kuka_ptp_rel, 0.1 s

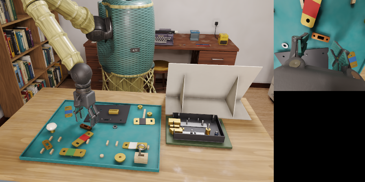R joints 140 37 13 118 115 42 85, 632 -330 47, 0 -1 -100, -67 -74 1, 71. Torso joints 623. Base. Camera 1492 -305 641, -85 21 -48, 24 97 0

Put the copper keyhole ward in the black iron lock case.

PTP_REL {A1 -0.48, A2 -0.13, A3 -0.11, A4 -0.05, A5 -0.38, A6 -0.49, A7 0.28}
